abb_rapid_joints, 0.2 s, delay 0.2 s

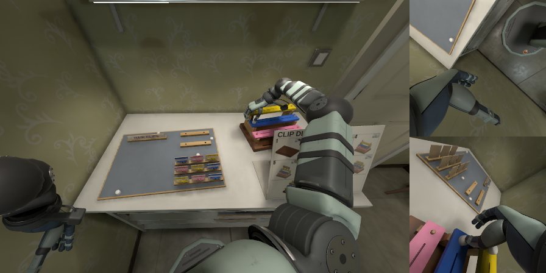R joints 125 52 8 48 -7 -75 -95, 521 -503 140, 0 0 -100, 48 88 0, 26, tips 12 20 105, 20 58 106, 5 59 106, -8 34 55. L joints 162 23 41 133 70 -51 -32, 265 248 226, -71 44 -55, -62 0 79, 81, tips 13 10 103, 18 -89 104, 3 -90 105, -11 -90 102. Torso joints 713. Base. Head -26 47. Camera 126 -37 606, 61 -29 -73, -43 -90 0
T_ROB_R: MoveAbsJ [124.7,52.2,8.4,48.2,-6.7,-75.2,-95.4], vmax, fine, tool0;
T_ROB_R: g_MoveTo 26.0;
T_ROB_R: Set_thumb [12.1,20.0,104.9];
T_ROB_R: Set_index [20.0,58.4,105.6];
T_ROB_R: Set_middle [5.0,58.7,105.9];
T_ROB_R: Set_ring [-8.3,33.6,55.1];
T_ROB_L: MoveAbsJ [162.1,23.3,40.6,133.2,70.2,-51.0,-31.7], vmax, fine, tool0;
T_ROB_L: g_MoveTo 80.6;
T_ROB_L: Set_thumb [12.6,10.3,103.3];
T_ROB_L: Set_index [17.7,-89.0,104.3];
T_ROB_L: Set_middle [3.4,-89.5,105.3];
T_ROB_L: Set_ring [-10.6,-90.1,102.1];
Set_torso [713.1];
Set_base [0.0,0.0,0.0];
Set_head [-25.7,47.1];

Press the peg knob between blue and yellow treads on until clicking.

T_ROB_R: MoveAbsJ [121.4,52.6,10.2,47.1,-7.4,-74.4,-95.7], vmax, fine, tool0;
T_ROB_R: g_MoveTo 26.1;
T_ROB_R: Set_thumb [12.3,20.0,104.9];
T_ROB_R: Set_index [20.0,57.6,105.5];
T_ROB_R: Set_middle [4.9,58.8,105.9];
T_ROB_R: Set_ring [-8.3,34.0,54.8];
T_ROB_L: MoveAbsJ [161.7,22.8,40.7,132.6,70.2,-51.0,-31.9], vmax, fine, tool0;
